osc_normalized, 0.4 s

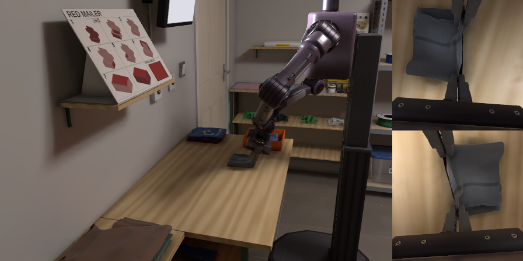R 361 -10 813, 23 21 -95, 97 5 25, 4. L 343 100 813, 27 -16 -95, -96 -14 -24, 2. Base. Camera 88 1701 1512, 30 -90 -32, -95 -31 -2

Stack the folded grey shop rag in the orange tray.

[0.013, 0.001, 0.076, -0.001, -0.013, 0.003, 1.00, 0.012, 0.000, 0.078, -0.010, -0.014, -0.001, 1.00, 0.000, 0.000, 0.000]
